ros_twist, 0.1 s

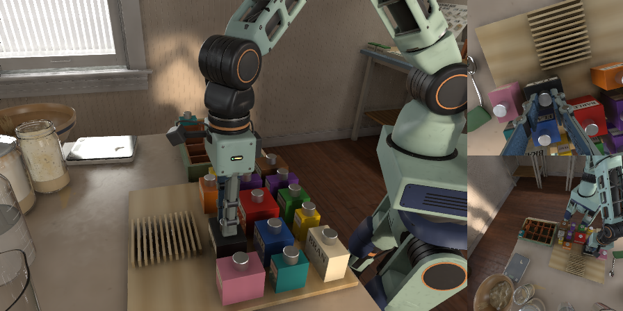R 410 326 94, 0 1 -100, 50 -86 -1, 25. Base. Camera 291 762 480, 21 -85 -49, -97 -25 2

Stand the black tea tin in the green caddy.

twist: {linear: {x: 0.000, y: 0.000, z: 0.055}, angular: {x: 0.00, y: 0.00, z: 0.00}}
gripper: {position: 0.001}
cmd_vel: {linear: {x: 0.000, y: 0.000}, angular: {z: 0.00}}
